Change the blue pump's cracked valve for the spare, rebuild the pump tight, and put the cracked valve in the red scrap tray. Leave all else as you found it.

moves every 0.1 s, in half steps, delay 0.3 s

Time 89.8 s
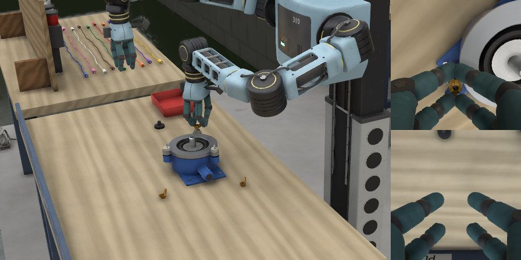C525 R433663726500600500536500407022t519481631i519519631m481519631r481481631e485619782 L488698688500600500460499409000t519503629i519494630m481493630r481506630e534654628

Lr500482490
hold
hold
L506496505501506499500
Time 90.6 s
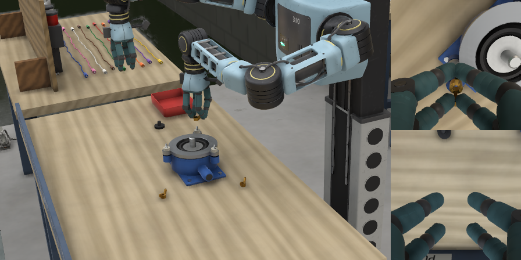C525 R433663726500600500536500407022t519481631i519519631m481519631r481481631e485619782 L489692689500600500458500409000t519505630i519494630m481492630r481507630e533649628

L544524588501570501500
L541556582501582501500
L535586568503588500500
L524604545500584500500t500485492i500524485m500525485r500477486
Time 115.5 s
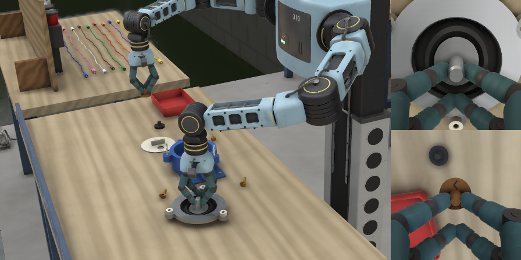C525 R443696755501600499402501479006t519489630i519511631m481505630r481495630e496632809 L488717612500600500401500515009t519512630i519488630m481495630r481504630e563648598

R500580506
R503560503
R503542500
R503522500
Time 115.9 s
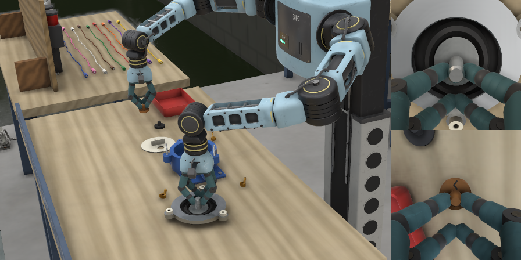C525 R440713761501600500402501482006t519489630i519511631m481505630r481495630e496636809 L488717612500600500401500515009t519512630i519488630m481495630r481504630e563648598

hold
hold
hold
hold
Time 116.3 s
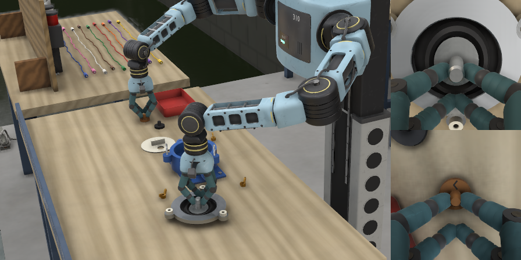C525 R440720761500600500402500482006t519489630i519511631m481505630r481495630e496639807 L488717612500600500401500515009t519512630i519488630m481495630r481504630e563648598

hold
R503500500
R504500498
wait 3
Rt500509497i500485494m500487494r500512494
Rt500503499i500495498m500496498r500504498
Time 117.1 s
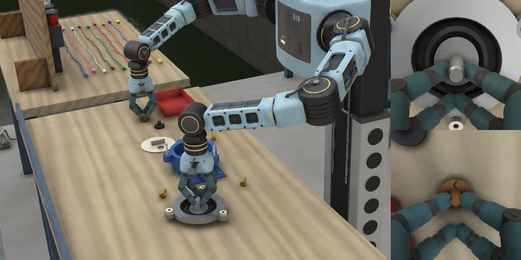C525 R440720761500600500402500482006t519489630i519511631m481505630r481495630e496639807 L488717612500600500401500515009t519512630i519488630m481495630r481504630e563648598

R501496501t500499500i500501500m500501500r500499500
R501494501t500497500i500503500m500503500r500497500
R503482500t500495500i500505500m500505500r500495500
R504468498t500494500i500506499m500509500r500491500
R514450485500494500500t500497500i500503500r500492501
R526438469500488500500m500506500r500494501
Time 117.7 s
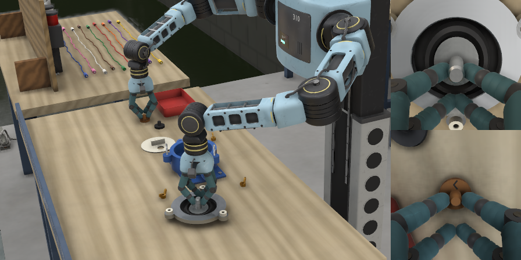C525 R440720761500600500402500482013t519485631i519514631m481508630r481491630e496639807 L488717612500600500401500515009t519512630i519488630m481495630r481504630e563648598

R541444448500480500500
R553458435500476500500m500502500
R555476433500478500500r500499500
R546488442500482500500
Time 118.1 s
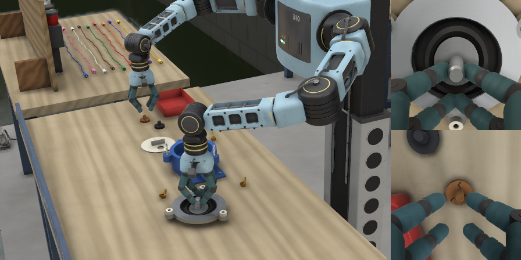C525 R443711756500600500403500476019t519482631i519517631m481516631r481484631e496636809 L488717612500600500401500515009t519512630i519488630m481495630r481504630e563648598

R530502462500488500500
R518514481e491496489
R507514496499498499500e494496492
R504508501e496500493
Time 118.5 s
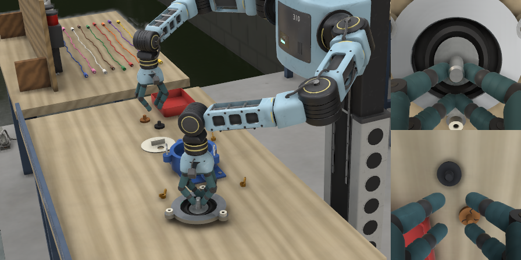C525 R451708746499600500406500465019t519482631i519517631m481517631r481483631e495636807 L488717612500600500401500515009t519512630i519488630m481495630r481504630e563648598

hold
hold
hold
hold
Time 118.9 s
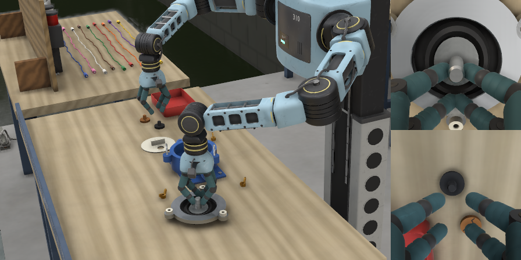C525 R452710745500600500407500464019t519482631i519517631m481517631r481483631e495636806 L488717612500600500401500515009t519512630i519488630m481495630r481504630e563648598

R503512503
R506526503
R507540504
R507546504
R506542503
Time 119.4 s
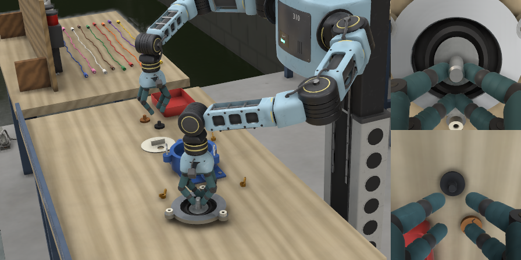C525 R452711746500600500407500464019t519482631i519517631m481517631r481483631e495636806 L488717612500600500401500515009t519512630i519488630m481495630r481504630e563648598

R506532503
R504518501
hold
R501502501
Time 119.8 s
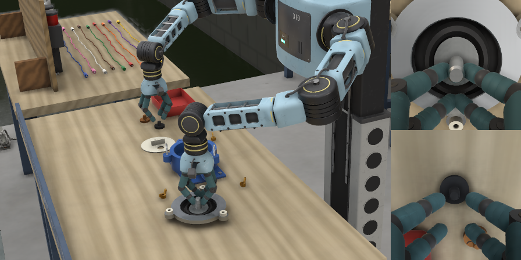C525 R452718746500600500407500464019t519482631i519517631m481517631r481483631e494638806 L488717612500600500401500515009t519512630i519488630m481495630r481504630e563648598

hold
hold
hold
Rt500504500i500495500m500496500r500505500
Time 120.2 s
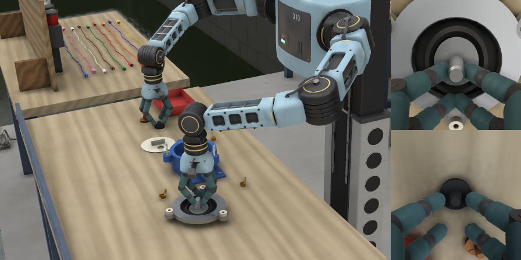C525 R452720746500600500407500464019t519482631i519517631m481517631r481483631e494639805 L488717612500600500401500515009t519512630i519488630m481495630r481504630e563648598

hold
Rt500504500i500495500r500505500
Rt500504500i500495500m500496500r500505500
Rt500504500i500495500m500496500r500505500
Rt500499500i500499500r500505500
Rt500499500m500496500r500505500
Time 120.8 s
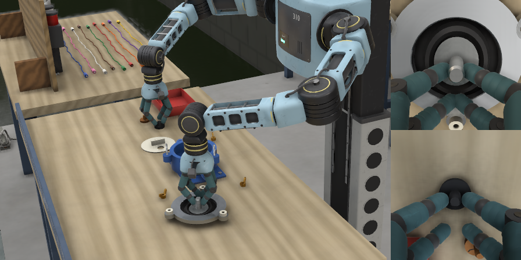C525 R452720746500600500407500464010t519486631i519513631m481514631r481488631e494639805 L488717612500600500401500515009t519512630i519488630m481495630r481504630e563648598

Ri500500499m500496501r500505500
Rm500496500
Rm500495500
Rt500504499i500493498m500495498r500505498
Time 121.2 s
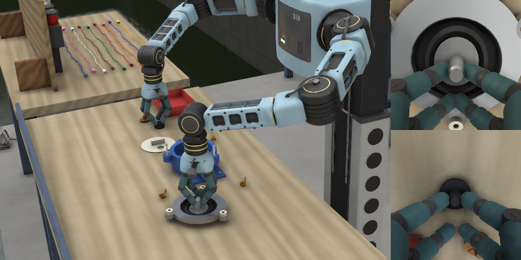C525 R452720746500600500407500464010t519486631i519512632m481510631r481493631e494639805 L488717612500600500401500515009t519512630i519488630m481495630r481504630e563648598

Rt500509496i500486494m500489494r500512493
Rt500513495i500480491m500483490r500519489
Rt500512495i500481491m500482490r500519489
Rt500512495
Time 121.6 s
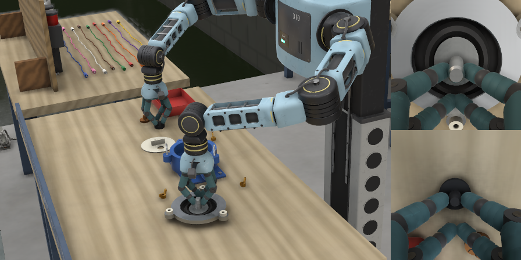C525 R452720746500600500407500464008t519487631i519511631m481507631r481494632e494639805 L488717612500600500401500515009t519512630i519488630m481495630r481504630e563648598

hold
R503490500501500501500
R503480500i500481491
R503464500
R503448500
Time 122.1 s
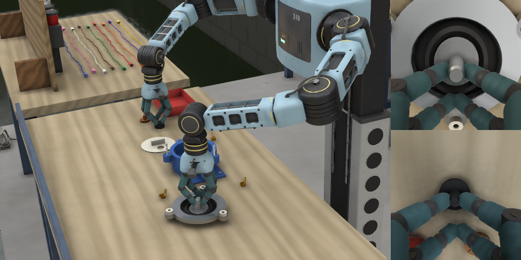C525 R452720746500600500407500464006t519488630i519510631m481506630r481496631e494639805 L488717612500600500401500515009t519512630i519488630m481495630r481504630e563648598

R506428497
R505410491
R513396477
R520390456
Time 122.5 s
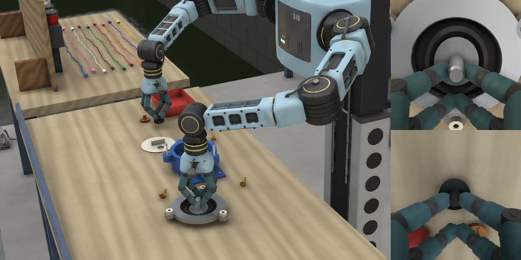C525 R452712746499600500407500464006t519488630i519510631m481506630r481496631e495637807 L488717612500600500401500515009t519512630i519488630m481495630r481504630e563648598

R533406424e473468461 Le496502502
R545438394e460476435
R554470372e452486414
R558490362e453492401
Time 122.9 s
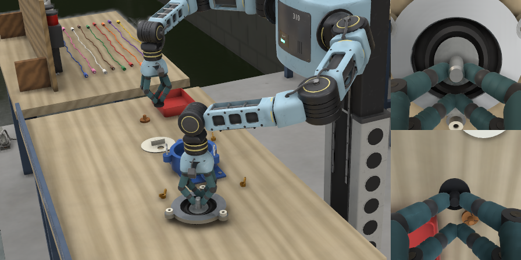C525 R455695739499600500407499464006t519488630i519510631m481506630r481496631e494632805 L488717612500600500401500515009t519512630i519488630m481495630r481504630e562648598

R559496358
R561500359
R561498359
R561500359
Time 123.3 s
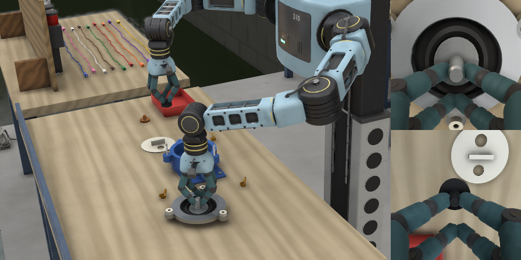C525 R463692720499600501407500464006t519488630i519510631m481506630r481496631e488630795 L488717612500600500401500515009t519512630i519488630m481495630r481504630e562648598

R561500359
R561500359
R558508365
R553524377
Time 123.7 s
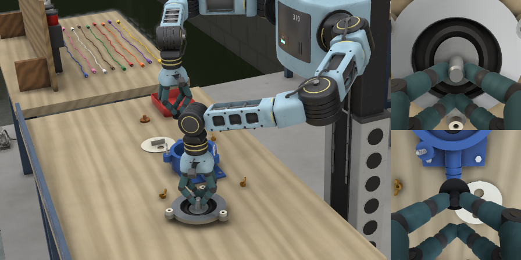C525 R473691696500600501407500464006t519488630i519510631m481506630r481496631e483630774 L488717612500600500401500515009t519512630i519488630m481495630r481504630e563648598

R542546402
R528570438
R515580470
R504576493
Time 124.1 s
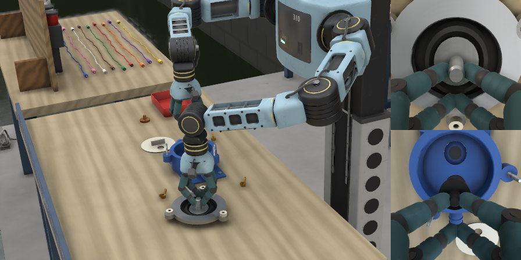C525 R482694673500600502407500464006t519488630i519510631m481506630r481496631e484631752 L488717611500600500401500515009t519512630i519488630m481495630r481504630e563648598

R501562501
R502546504
R502530504
hold
